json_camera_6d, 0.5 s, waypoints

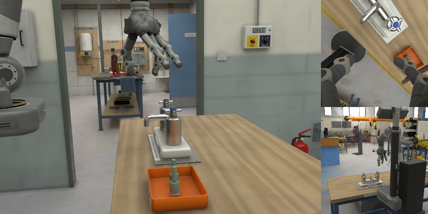R -59 -126 917, 3 98 19, 78 9 -62, 84, tips 0 -55 176, 30 125 157, 0 53 178, -30 125 157. Camera 349, -3 -98 -19
{"arm": {"position": [-0.059, -0.126, 0.917], "rotation": [0.625, -0.164, 0.763, 0.780, 0.094, -0.618], "gripper": 0.084, "thumb": [0.000, -0.055, 0.176], "index": [0.030, 0.125, 0.157], "middle": [0.000, 0.053, 0.178], "ring": [-0.030, 0.125, 0.157]}}

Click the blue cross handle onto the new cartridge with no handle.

{"done": true}
